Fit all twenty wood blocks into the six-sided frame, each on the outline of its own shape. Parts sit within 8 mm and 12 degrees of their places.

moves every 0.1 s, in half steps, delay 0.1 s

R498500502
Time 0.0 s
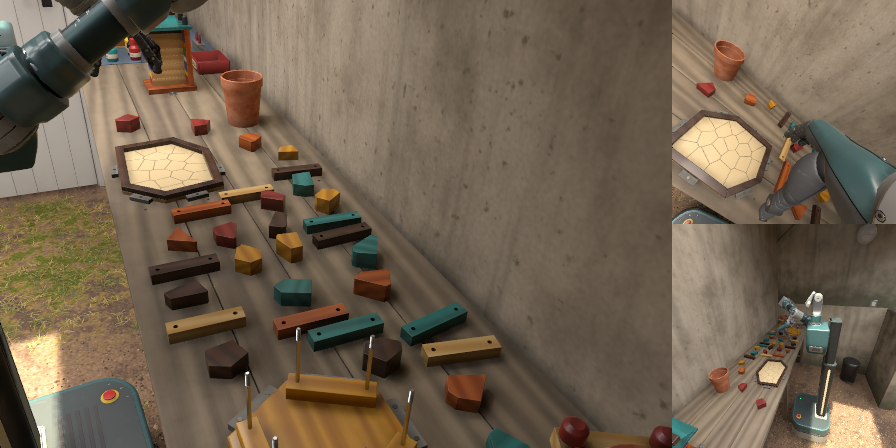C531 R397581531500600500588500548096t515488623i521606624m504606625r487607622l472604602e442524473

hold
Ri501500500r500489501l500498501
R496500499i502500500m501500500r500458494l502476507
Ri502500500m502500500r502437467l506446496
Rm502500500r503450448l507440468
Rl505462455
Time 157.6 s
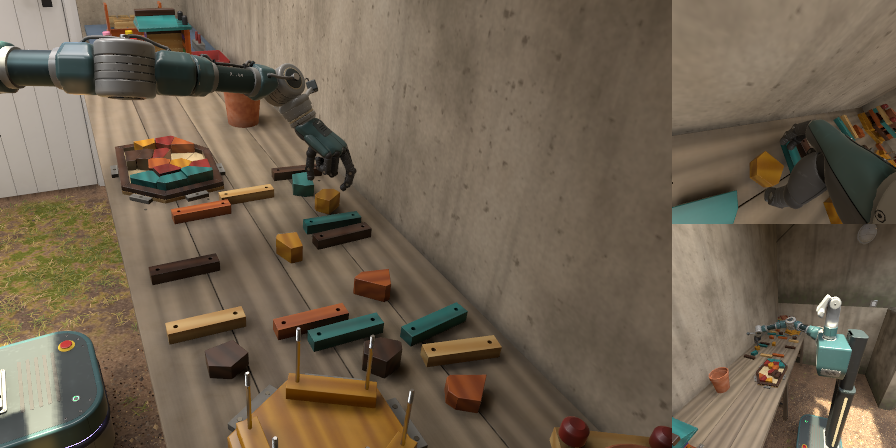C531 R502636521499600498592500461066t515506625i524588626m506588625r490540566l479539559e414566482

R496508499
R496502501
hold
hold
R496502499t500503500i500496500m500495500
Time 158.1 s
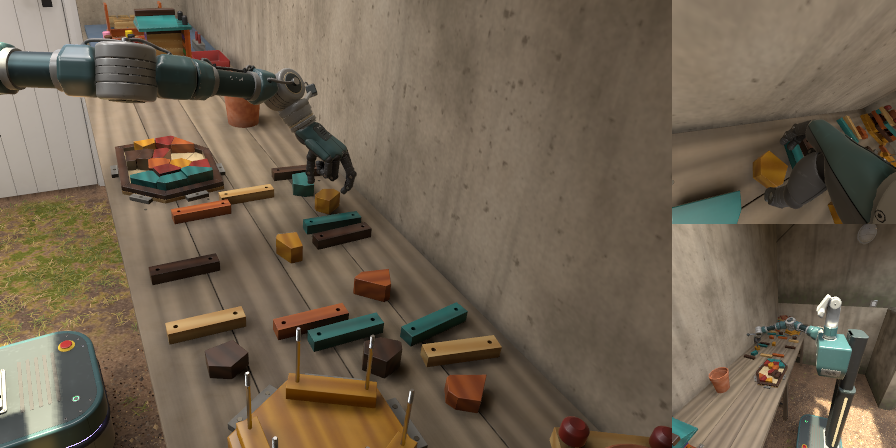C531 R502637521500600499592500461066t515506625i524588626m506588625r490540566l479539559e414567482

R496510499
R496518499t500503500i500496500m500495500e502510511
R496520501t500503500i500496500m500495500e502508513
R498518502502498500500t500503500i500496500m500495500
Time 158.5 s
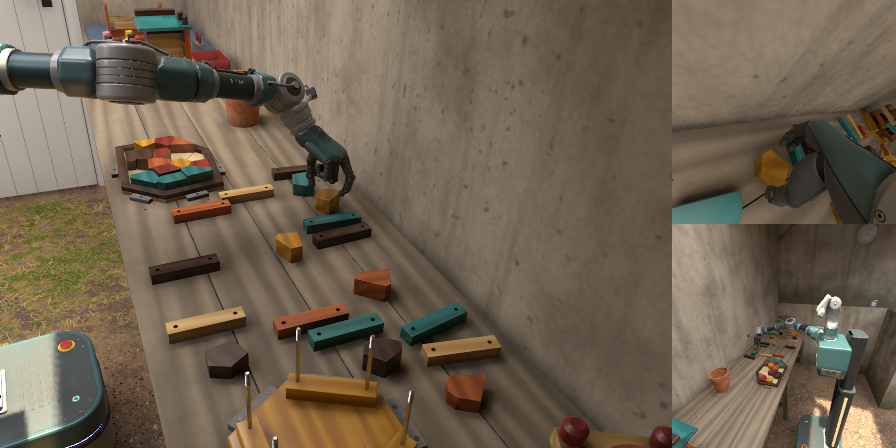C531 R502640521500600498592500460059t515509625i524583626m506582625r490540566l479539559e414568483

R496514501t500503500i500496500m500495500
R496506499500500500500t500503500i500495500m500495500
Rt500504500i500495500m500495500
Rt500504500i500494500m500495500
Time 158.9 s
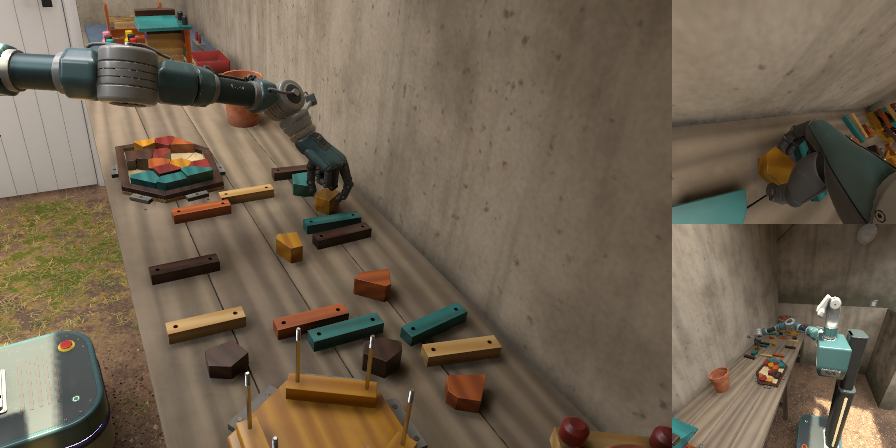C531 R502643521499600499592500461049t515513625i524578626m506576625r490540566l479539559e414569483

Rt500504500i500494500m500495500
Rt500505500i500494500m500495500
Rt500505500i500494500m500495500
Rt500500499i500499500m500498500
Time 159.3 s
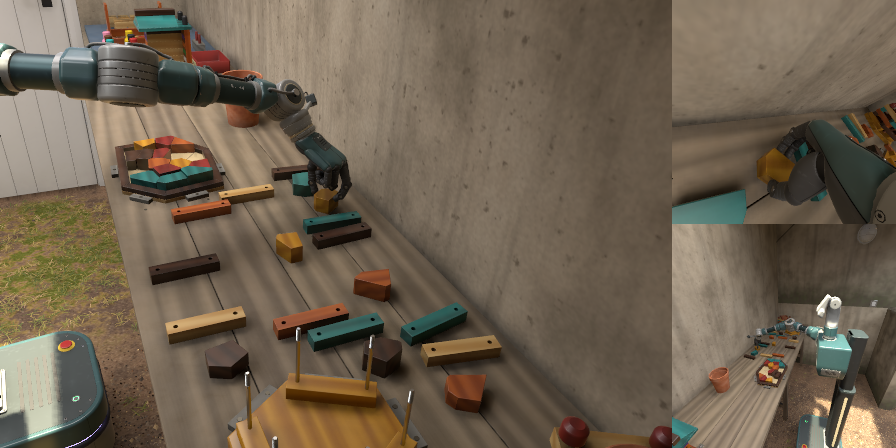C531 R502643521499600499592500461039t515516625i524571626m506570626r490540566l479539559e414569483

Rt500505499i500497499m500498499
Rt500510498i499495498m500497498r500500497l501501498
Rt501513498m500496498
Ri499495499r500500497l501500497
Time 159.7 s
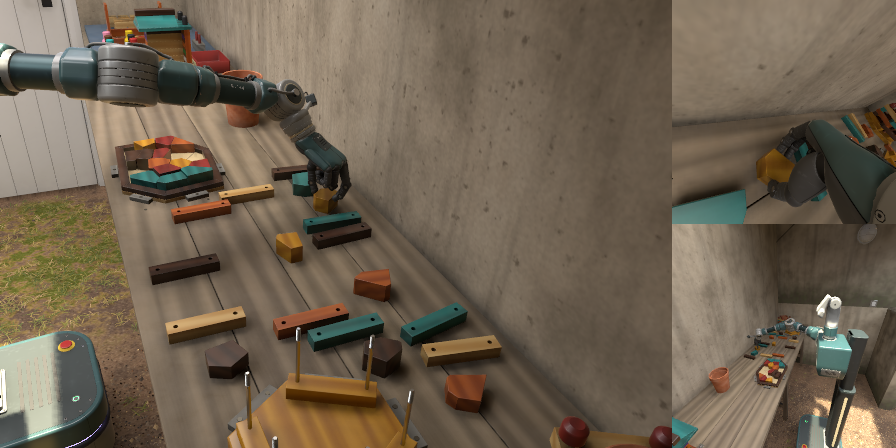C531 R502643521499600499592500461038t515517624i524570625m506569625r490540564l479539558e414569483

Ri500494499r500500497l500500498
Rt501511499m500495499r500500497l500500498
Rr500500497l500500498
hold
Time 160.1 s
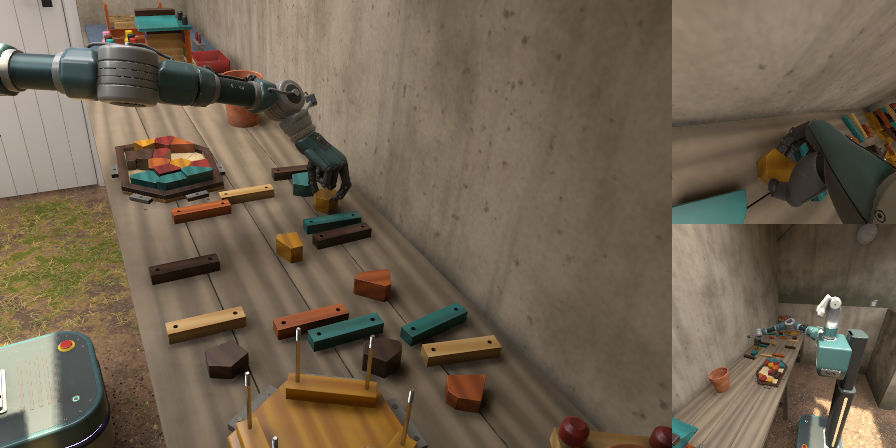C531 R502643521499600499592500461037t515517624i524570625m506569625r490540561l479540555e414569483

Ri499494499r500501497l500501498
R498498500
Rl500501498
R496498499r499501498l500501498
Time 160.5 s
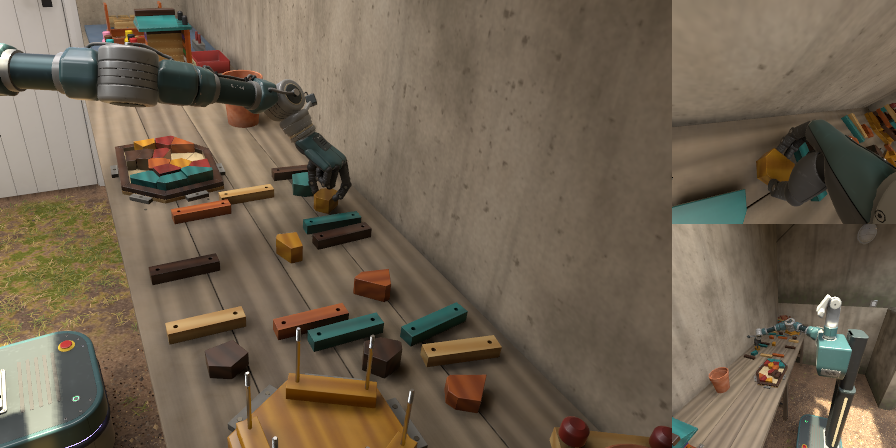C531 R502643521499600499592500461037t515517624i524570625m506569625r490541558l479541553e414569483

hold
hold
R496484501t502511499r500502499
R496470501
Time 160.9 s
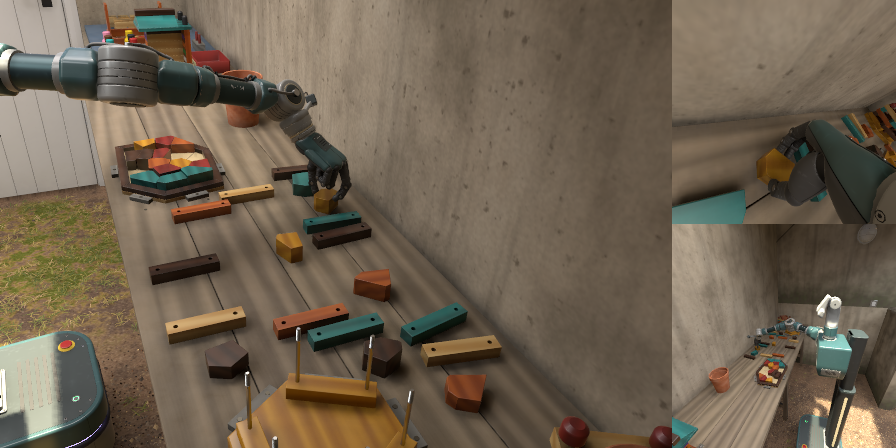C531 R502643521499600499592500461037t515517624i524570625m506569625r490542556l478541551e414568483

R491450502500494500500
R485440503500484500500
R472440509500468500500
R461450515500454500500e486468442
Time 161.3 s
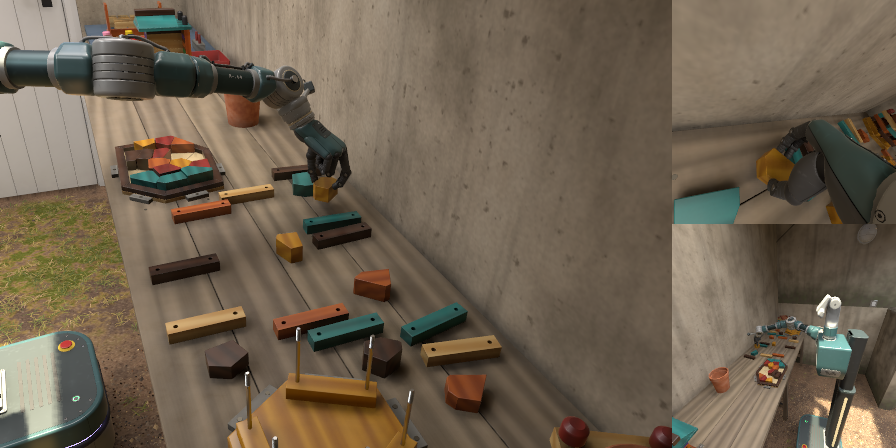C531 R500633522499600499595500469037t516517625i524570625m506569625r490543556l478541551e413563476

R449468521500444500500
R441484523500440500500
R438492525500438500500
R438494525500438500500
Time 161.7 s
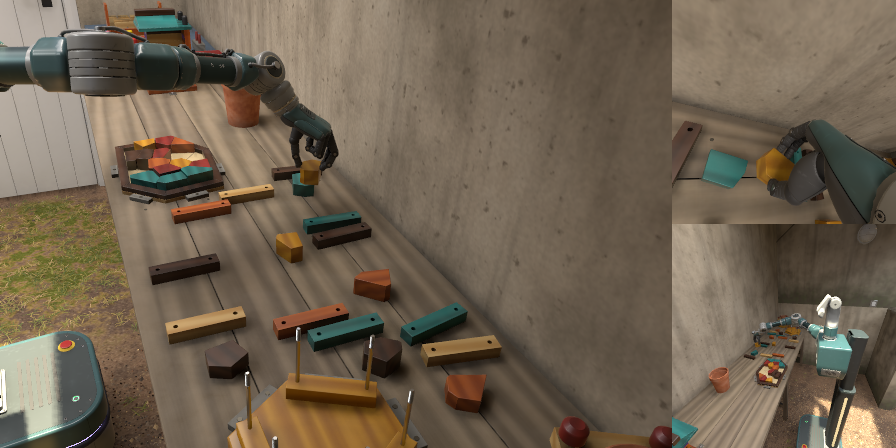C531 R490627526500600499600501509037t516517625i524570625m506569625r490543556l478541551e409560463

R438494527500438502500
R436494527500438502500e486504465
R438496525500438500500e487506469
R438496525502438500500e490510476
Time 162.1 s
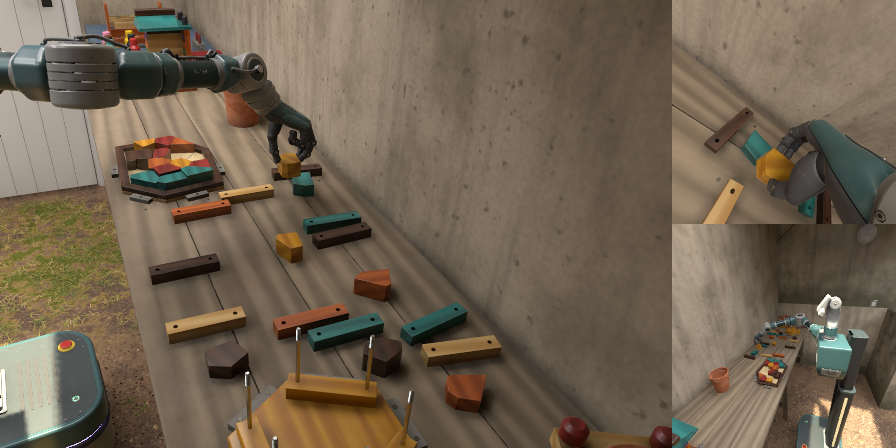C531 R478626531499600498588501547037t516517625i524570625m506569625r490543556l478541551e407560456

R438496525502438502500e493512482
R436496527500438500500
R436496527500438500500
R436498525500438500500
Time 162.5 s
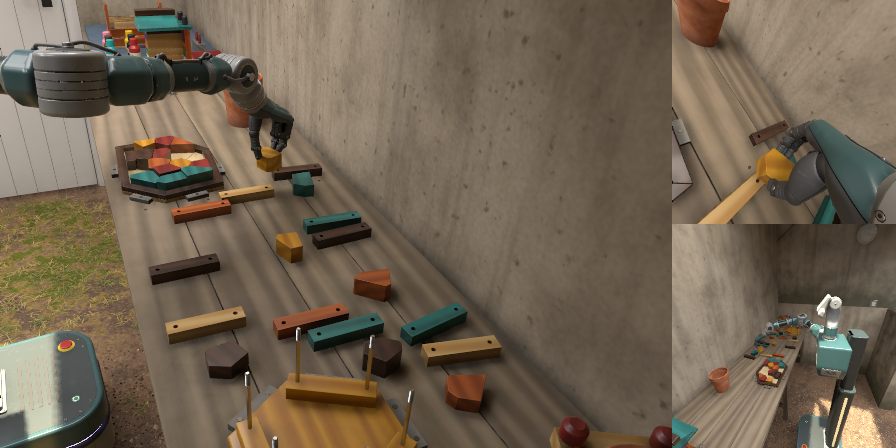C531 R464625537500600499554501584037t516517625i524570625m506569625r490543556l478541551e405563451

R438498525500438500500
R438500527500438502500
R438500527500436502500e510512520
R436500527500436500500e512506525
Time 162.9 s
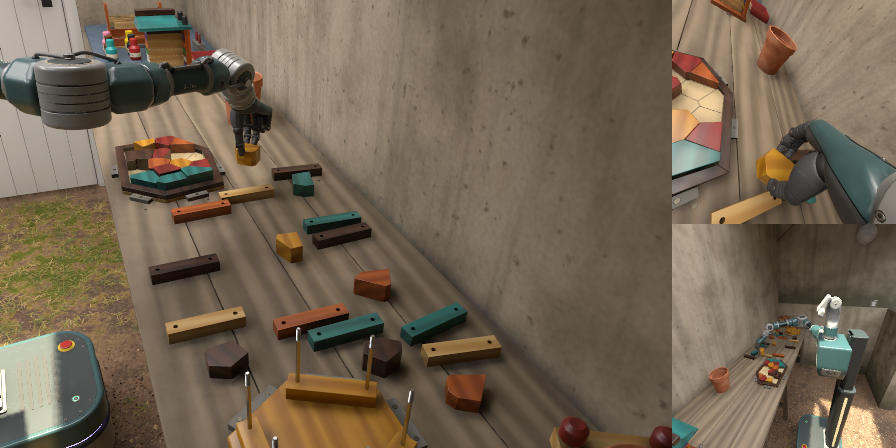C531 R452625542499600499511501599037t516517625i524570625m506569625r490543556l478541551e406567453

R436500527500438500500t500511498
R436500525500438500500
R438502525500438500500
R438502527500438500500
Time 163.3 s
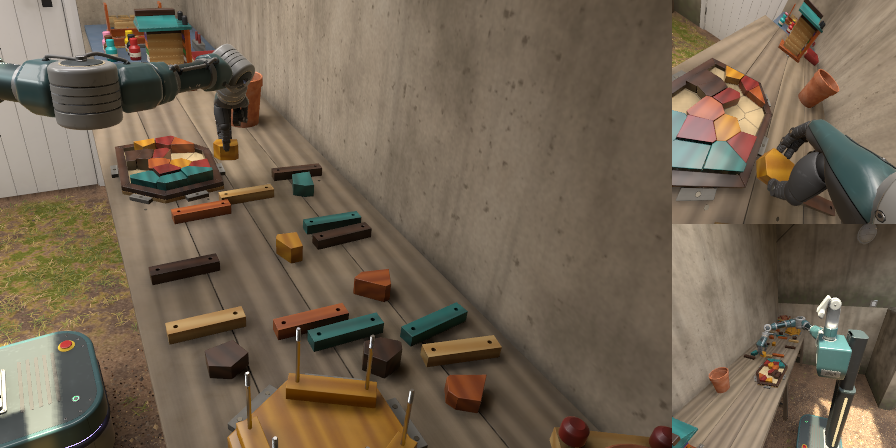C531 R439625548500600499466501594037t515517624i524570625m506569625r490543556l478541551e408569459

R438502527500438500500
R436504527498438500500e515506548
R436504527498438500500e515502552
R436504527500438502500e514500558
